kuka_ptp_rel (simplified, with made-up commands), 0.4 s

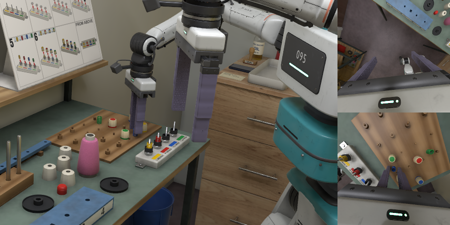R joints 104 66 -121 100 -87 71 -159, 442 -383 35, 0 0 -100, 19 -98 0, 27. L joints 135 39 -120 76 -58 100 -150, 496 290 342, 0 0 -100, 0 -100 0, 128. Torso joints 343. Camera 775 1157 696, -25 -90 -36, -97 23 11

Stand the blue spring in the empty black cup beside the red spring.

R: PTP_REL {A1 -0.43, A2 -0.15, A3 -0.08, A4 -0.21, A5 -0.12, A6 -0.40, A7 -0.01}
R: GRIP(0.2)
